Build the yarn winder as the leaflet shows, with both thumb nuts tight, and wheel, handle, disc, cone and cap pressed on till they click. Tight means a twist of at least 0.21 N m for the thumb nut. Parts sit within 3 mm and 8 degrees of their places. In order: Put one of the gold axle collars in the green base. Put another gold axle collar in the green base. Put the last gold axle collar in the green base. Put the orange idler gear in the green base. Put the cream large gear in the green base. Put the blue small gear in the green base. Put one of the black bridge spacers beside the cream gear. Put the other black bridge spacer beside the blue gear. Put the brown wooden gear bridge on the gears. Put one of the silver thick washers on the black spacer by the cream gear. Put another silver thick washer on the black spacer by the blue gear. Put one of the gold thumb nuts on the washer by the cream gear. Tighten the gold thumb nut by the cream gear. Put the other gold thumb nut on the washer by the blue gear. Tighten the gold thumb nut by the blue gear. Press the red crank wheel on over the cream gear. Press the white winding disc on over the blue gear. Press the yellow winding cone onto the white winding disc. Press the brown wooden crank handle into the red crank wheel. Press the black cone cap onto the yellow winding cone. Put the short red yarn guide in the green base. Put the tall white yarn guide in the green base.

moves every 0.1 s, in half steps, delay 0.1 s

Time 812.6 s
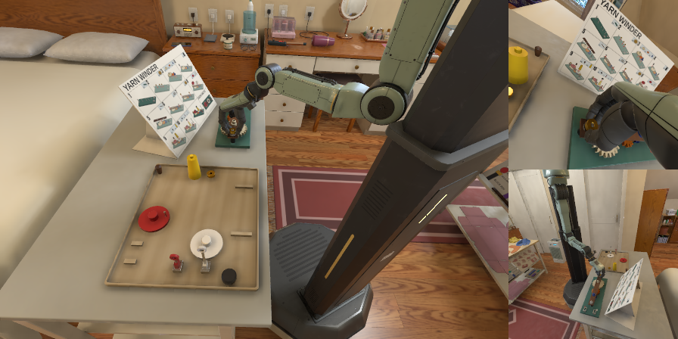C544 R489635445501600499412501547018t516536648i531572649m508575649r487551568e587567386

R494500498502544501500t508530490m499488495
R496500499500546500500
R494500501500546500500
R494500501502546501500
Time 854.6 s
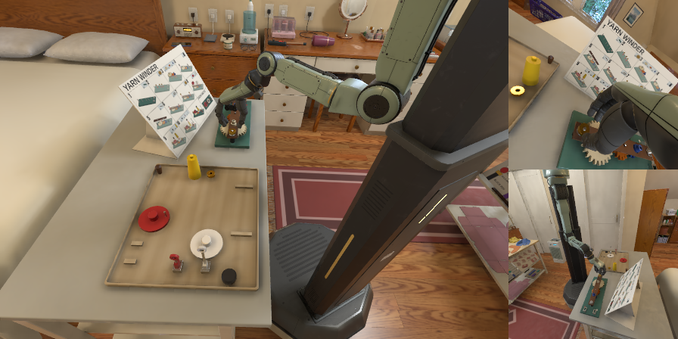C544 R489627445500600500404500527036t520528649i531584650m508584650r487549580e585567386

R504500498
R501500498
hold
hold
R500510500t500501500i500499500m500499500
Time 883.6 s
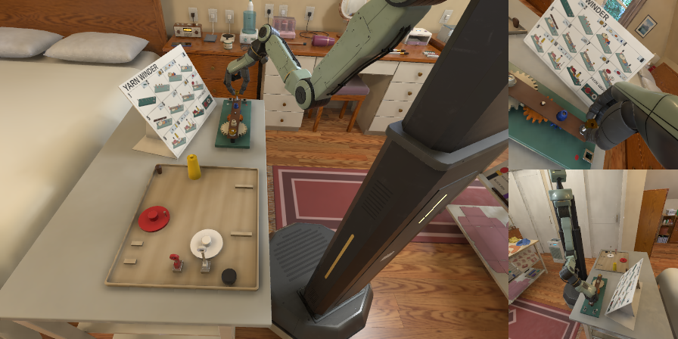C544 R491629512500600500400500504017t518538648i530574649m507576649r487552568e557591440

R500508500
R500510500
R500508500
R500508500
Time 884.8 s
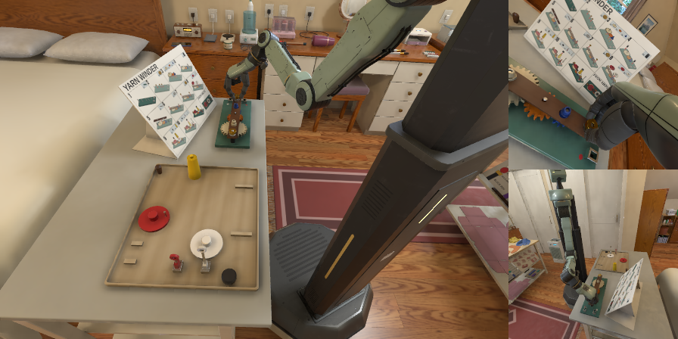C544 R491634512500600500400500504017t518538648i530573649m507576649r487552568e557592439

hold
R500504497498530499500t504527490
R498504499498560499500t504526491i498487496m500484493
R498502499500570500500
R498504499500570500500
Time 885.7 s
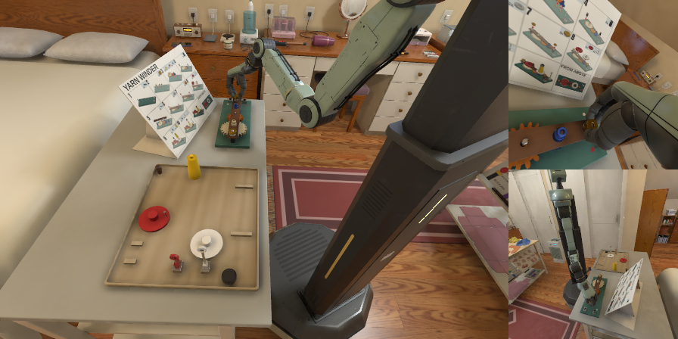C544 R490634512500600499429500570018t518538648i531573649m508576649r487552568e559599424

R498502499501564498500t504525492m499485494
R498502499501566498500t505527490i498489496m499485493
R498504499500566500500
R497504500500568500500
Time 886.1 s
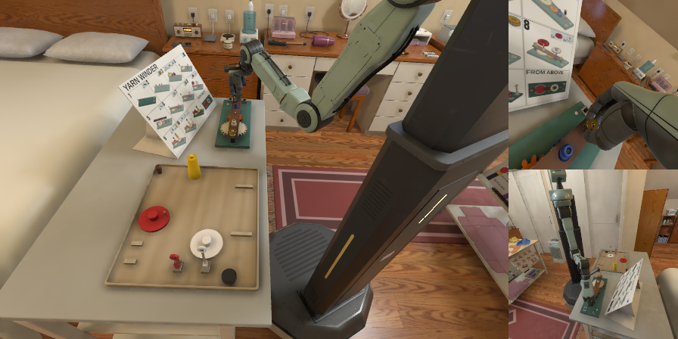C544 R490634512500600500471500596018t518537648i531573649m508576649r487552568e556600420

R497502500501570498500t505528490i498488496m499484493
R497502500501572498500t505529490i498487496m499483493
R497504503498574499500
R497504503498578499500
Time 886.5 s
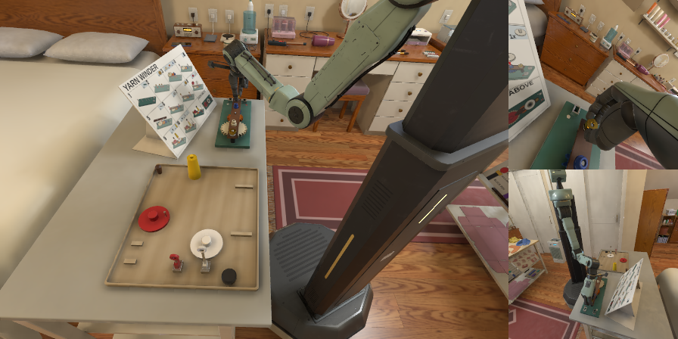C544 R490634512499600500524500597018t518538648i531573649m509576649r487552568e547596423

R499502502500580497500
R499504502500580497500t504520494i498492497m499489495
R497504503498574499500t501506499i499498499m500496499
R500504503500570500500t500499500i500501500m500501500
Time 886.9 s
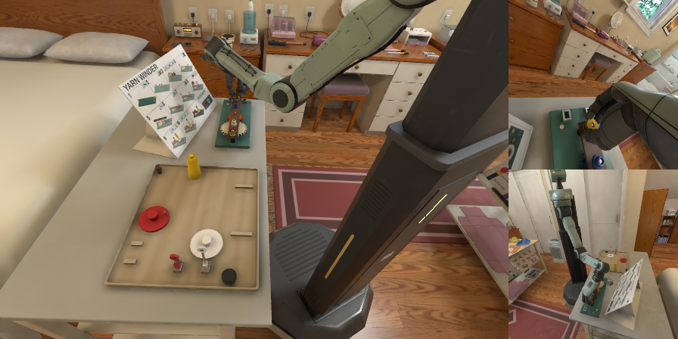C544 R490634512500600500575500567018t517537648i531572649m509576649r487552568e534586432

R500502503500564500500
R500502500498540499500t501500500i500501500
R500500500t501500500i500501500m500501500
Rt501498500i500503500m500502500
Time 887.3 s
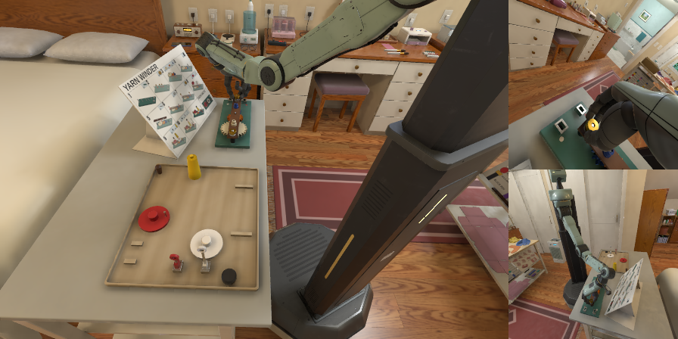C544 R490635513500600500596500529022t516535649i531573649m509578649r487552568e525575441

Ri500503500
R500500500500496500500
R499502502500472500500t501496500i500505500m500503500r500499502
R498502499500444500500r500498506
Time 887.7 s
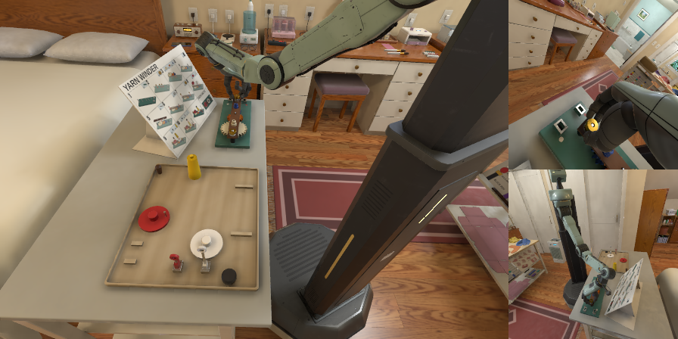C544 R490634513500600500596500529026t517533649i531577649m509580649r487552568e525575441

R500498497500432500500t502497500i500504500r500499506
R501498496500426500500r500499507
R500500497502422501500t501500500i499501501r500499506
R501502498502420501500r500498505
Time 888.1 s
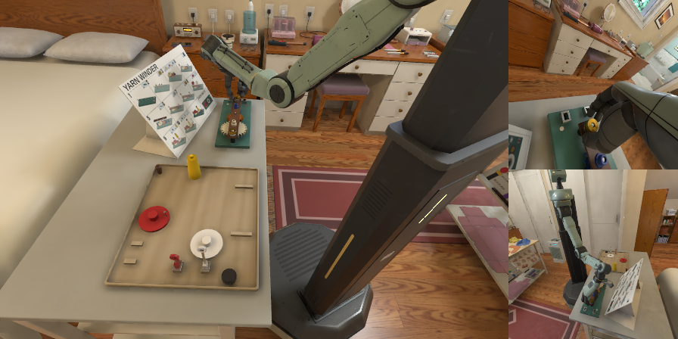C544 R490634512500600499571501571033t519530649i531581649m509583649r487550574e535587431

R501500498502422501500m499500500
R501500498502424501500
R501500498502428501500r500500501
R501500498502430501500
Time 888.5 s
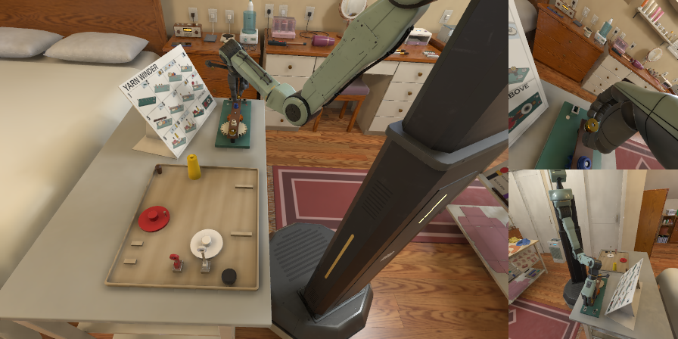C544 R490635512501600499518500598033t519530649i530582650m508583649r487548579e548596423

R501500498500432503500
R503500500500434503500
R503500500500436503500
R503500500499438502500
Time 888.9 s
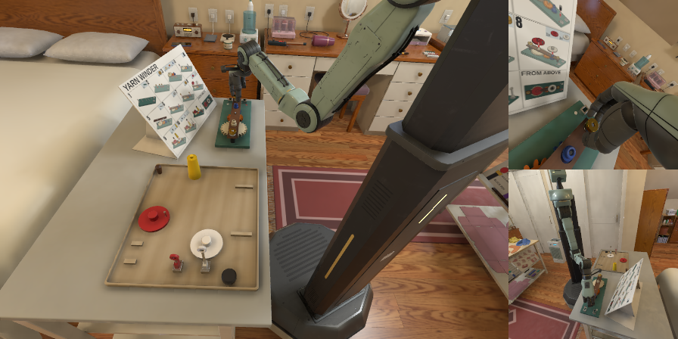C544 R490634512501600500466500594033t519530649i530582650m508583649r487549580e556600420

R502500501499438502500
R502500501499436502500
R503502500499436502500
R503500500499436502500
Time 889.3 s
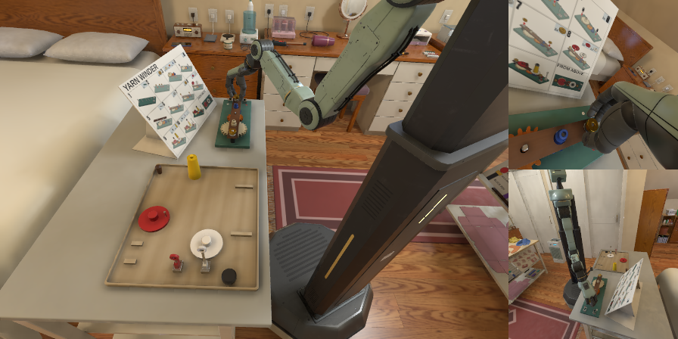C544 R490635511501600500426500567033t519530649i530582650m508583649r487549580e559599424

R502500501499434502500
R502500501497430500500
R502500501497428500500t500503500i500497500m500498501
R503498503499424502500i500497499m500499500
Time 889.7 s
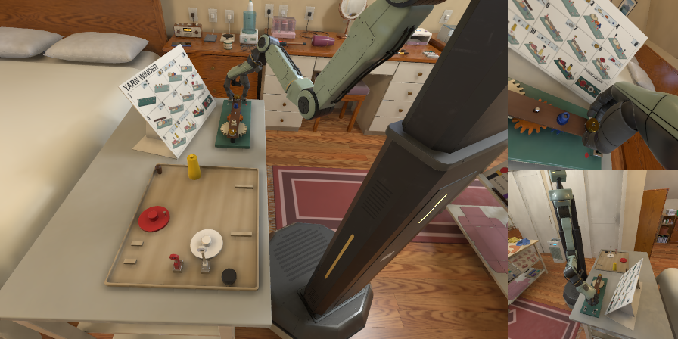C544 R491635511500600501402500521033t519530649i530582650m508583649r487549580e558595434

R503498503497422500500t500501500i500498500
R503498503498426499500t500503500i500496500m500497500
R500498503498428499500t500504500i500496500m500496500
R500498500498438499500t500505500i500494500m500496500
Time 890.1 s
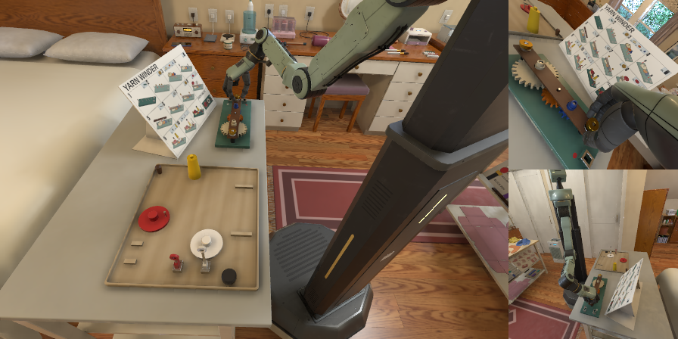C544 R491635512500600501407500464029t519532649i530579650m508581650r487549580e553584449

R500496500497490500500t500504500i500495500m500501500
R501498498498544499500t500504500i501500500
R501498498500568500500t501510497i499496498m500495498r500500499
R498500499502576501500t503521493i498490496m500488496r500500496
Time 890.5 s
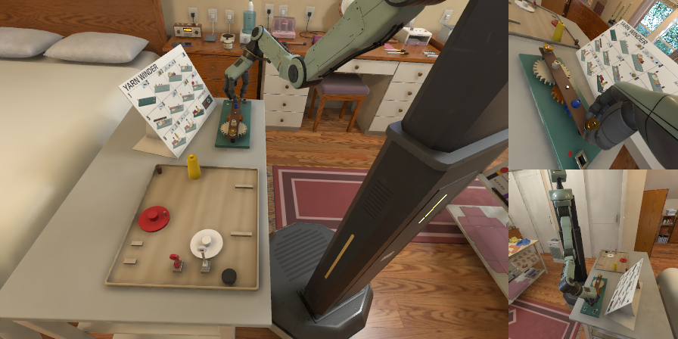C544 R491635512501600500411500455022t519536649i531574650m508580650r487549580e552582452

R497500497500578500500t504529488i497484494m499483494
R497500497500576500500r500500496
R498500499502572501500t504528489i498484495r500500497
R497498500502570501500i498485495r500500497
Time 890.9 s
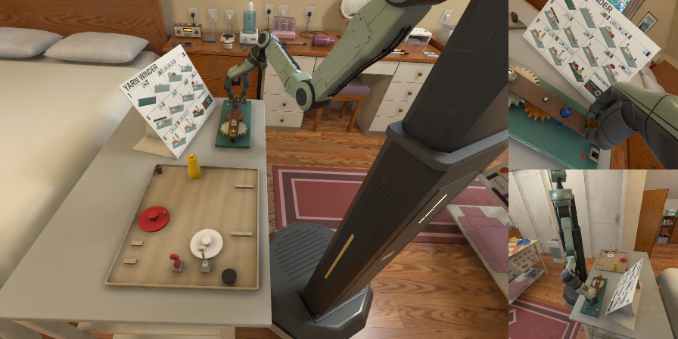C544 R491635511500600499402500519017t520539648i531573649m507577649r487549575e559595433

R497498500500568500500r500500497
R497498500500566500500t503528489r500501497
R497500500501564498500
R497500500501564498500t503526490i497487495m501488495r500501497
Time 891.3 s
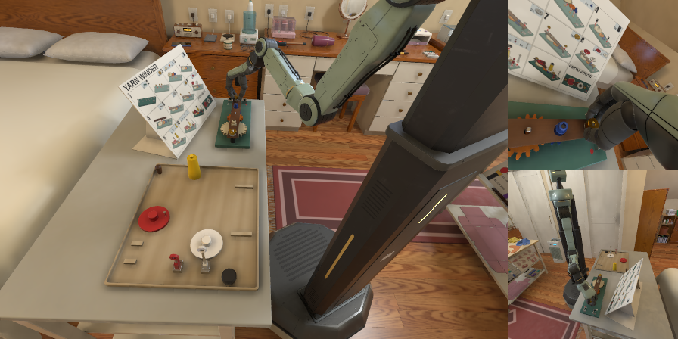C544 R490635511500600499421500561017t520539648i532572650m507577649r487549572e560599425

R499498502501564498500t503525491r500501497
R499500502500562500500m500489496
R499500502500562500500t503524491i497488496r500501498
R499498502501566498500r500502499
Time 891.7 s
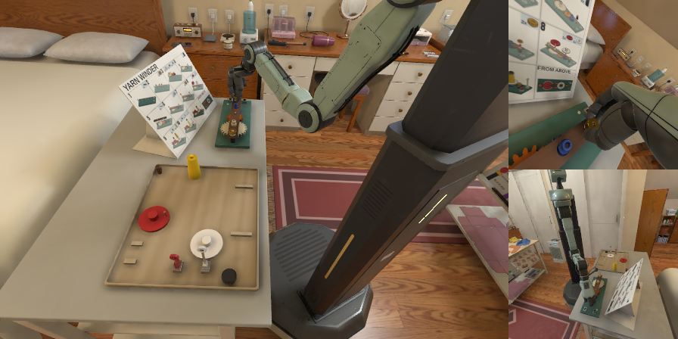C544 R490635511499600499459500591017t520539648i531572649m508577649r487550568e557600420

R499500502501568498500
R497500503498568499500
R500500503498572499500
R500500503498574499500
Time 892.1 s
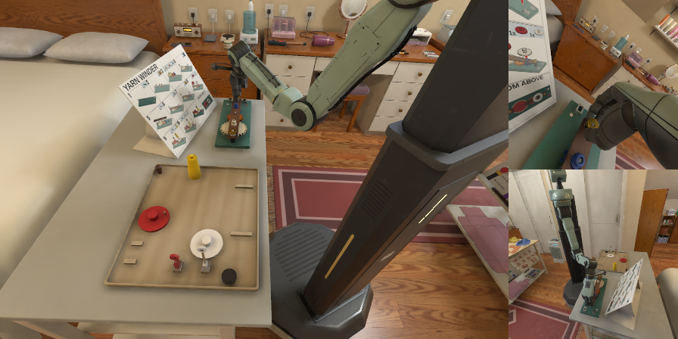C544 R490635512499600500509500600017t520538648i531573650m507577649r487552567e550598421

R500500503498576499500
R500500503498580499500
R500500503498580499500t501519494i498491497m500492497
R502500504498576499500t500506498i499497499m500497499
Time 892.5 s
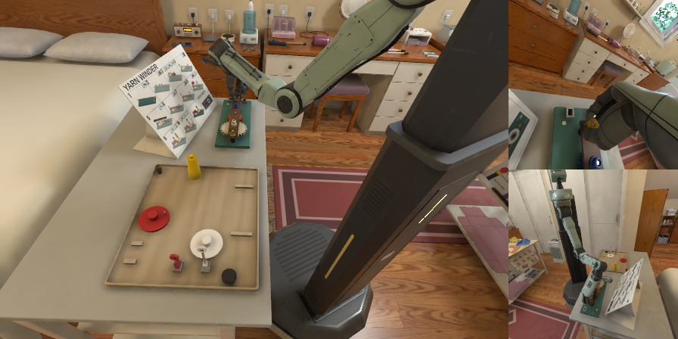C544 R490635512499600500563500577017t520538648i531573650m507577649r487552567e537590429

R503500503498570499500t501500500i500501500m500501500
R503500503498562499500t501500500
R503498500497540500500t501500500i500501500m500501500
Rt501500500i500501500m500501500
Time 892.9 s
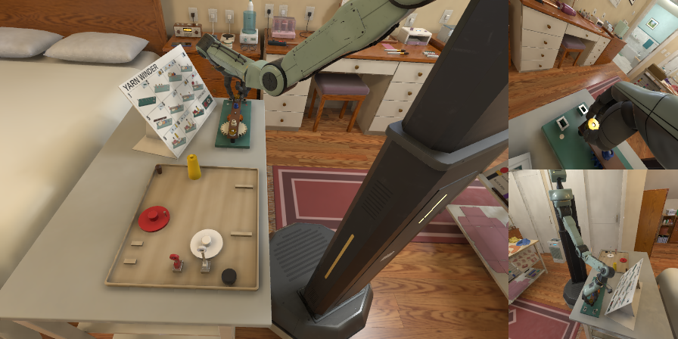C544 R490635513500600501594499534021t519536648i531574650m507578650r487552567e526577440

Rt501499500i500503500m500502500
hold
R500502500498494499500t501500499m500501500
R500502500498470499500t501496499i500505500m500504500r500499502
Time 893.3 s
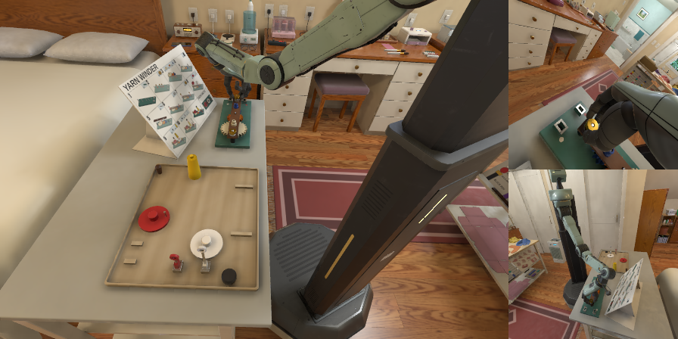C544 R490635513500600500596500528025t519534649i531577650m507580650r487552567e525575441

R498500499500446500500t501495499m501503500r500497507
R500500497502434501500t500496500i500504500m501502500r500497508
R500500497500426500500t499499501r500498508
R500500497500420500500r500499505
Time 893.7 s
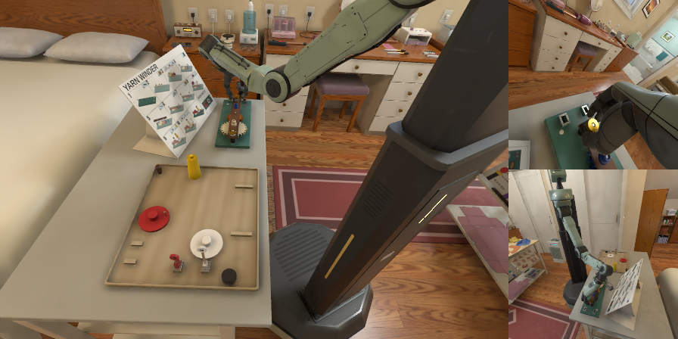C544 R490635513500600500581500559033t520530648i531581650m508583650r487549573e531584434

R501502498502420501500r500500504
R503502497502422501500r500500502
R501500496502424501500
R501500498502428501500
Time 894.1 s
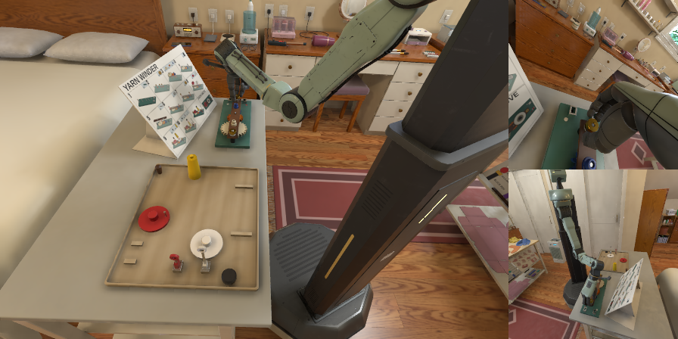C544 R490635512501600500532500595033t519530649i531582650m508583650r487549579e545595424

R501500498500432503500
R501500498499432502500
R503502500499434502500
R502500501500436503500
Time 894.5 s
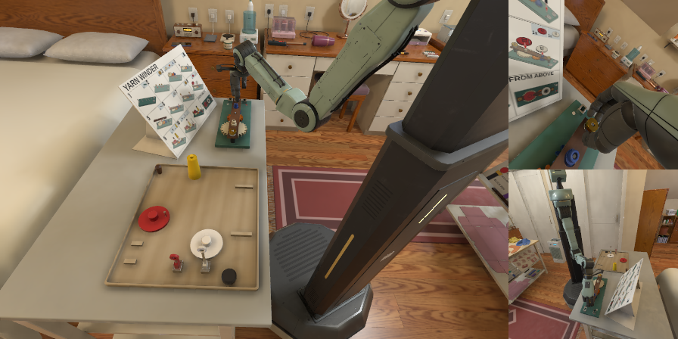C544 R490635511501600500478500598033t519530649i531582650m508583650r487549579e555599420

R502500501500436503500
R503500500499436502500
R503500500499438502500
R502500501499438502500
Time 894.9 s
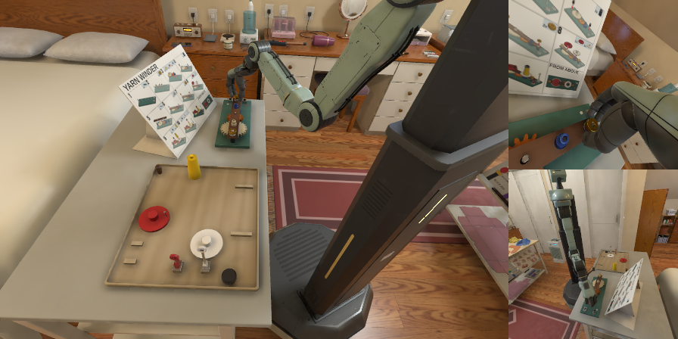C544 R490635511501600500434500575033t519530649i531582650m508583650r487549579e559600422

R502500501499436502500
R502500501497432500500
R502500501497430500500
R502500501497428500500t500503500i500497500m500497500
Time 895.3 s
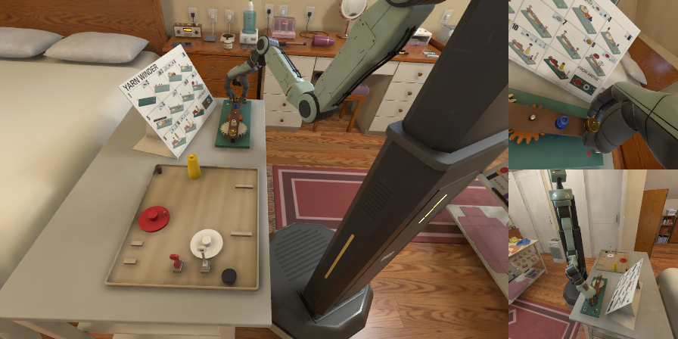C544 R491635511501600501406500534033t519530649i531582650m508583650r487549579e559596431

R502500501497424500500t500504500i500498500m500498500
R502498501497422500500t500501500i500499500m500499500
R502498501497426500500t500503500i500498500m500497500
R502498501497428500500t500504500i500495500m500495500
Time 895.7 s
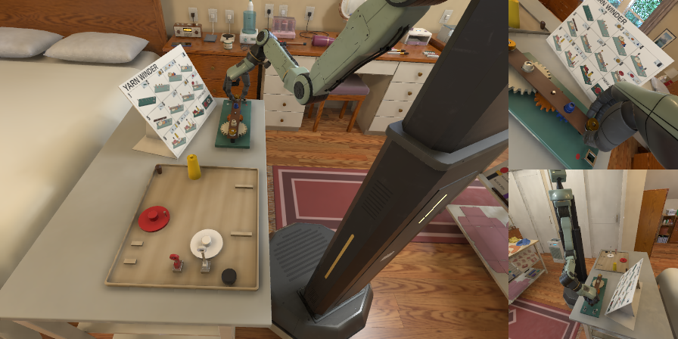C544 R491635512500600501403501477028t519533649i531580650m508581650r487549579e555587445

R502498501497440500500
R500496500498490499500t500504500i500495500m500501500
R501498498498544499500t500505499i500498500m500497499
R501498498500568500500t501517495i499494498m500491497r500500498
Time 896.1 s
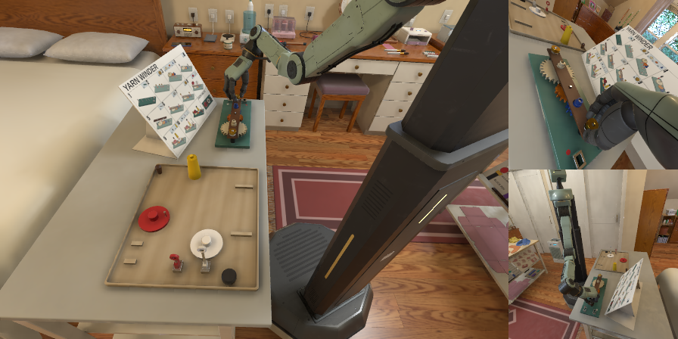C544 R491635512500600500416500445022t520536649i531575650m508578650r487549579e550578455

R500500497502576501500t503527490i498489496m499485494r500500496
R498500499500578500500t504529489i498487495m499483493
R497498497500576500500t504529489i498486495m499482493r500500497
R498498499502574501500r500500497
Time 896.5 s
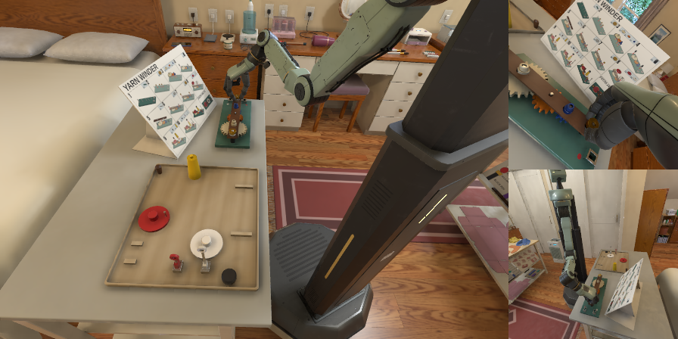C544 R491635512501600499400500498017t519539648i531574649m507578650r487549576e557591441

R498498499502572501500r500500497
R497498500500568500500r500501497
R497498500500566500500t503527490i497488496r500501497
R497498500503564500500m500485494r500501497
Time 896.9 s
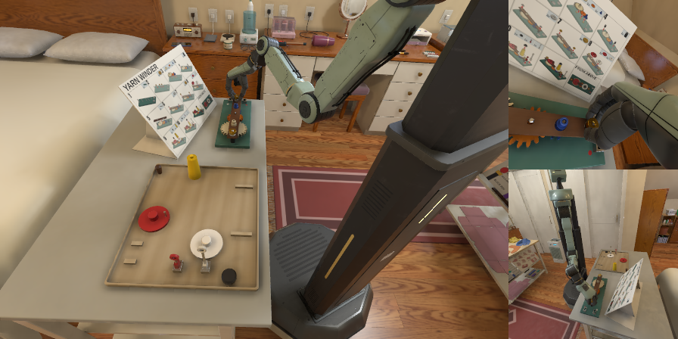C544 R491635511500600499414500550017t520539648i531573649m507577650r487549572e559598428

R497498500503562500500t503525491i497489496r500501497
R497498500501564498500m500486494r500501497
R499500502500564500500t503524491i498489496r500501498
R499500502500564500500r500501499
